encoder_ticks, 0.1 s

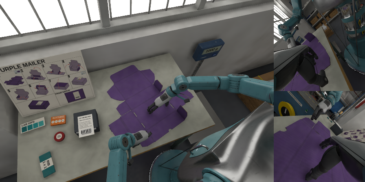R joints 46 25 -66 90 64 -52 -30, 426 -15 15, 2 3 -100, 18 98 4, 96, tips 15 -12 123, 21 106 124, 5 105 126. L joints 14 48 -34 108 82 -64 -65, 328 186 18, 0 -9 -100, 1 100 -9, 29, tips 16 -17 107, 16 -77 107, 6 -43 74. Torso joints 350. Base. Camera 194 362 881, 40 -34 -85, -58 -81 5
2566,2333,1292,3067,2776,1456,1704,96,15,-12,123,21,106,124,5,105,126,2211,2594,1660,3276,2977,1315,1310,29,16,-17,107,16,-77,107,6,-43,74,350,0,0,2048

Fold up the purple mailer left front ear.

2569,2320,1282,3046,2766,1445,1710,96,16,-12,123,21,107,124,3,112,126,2215,2592,1660,3268,2982,1312,1305,29,16,-16,106,16,-78,107,6,-44,74,349,0,0,2048
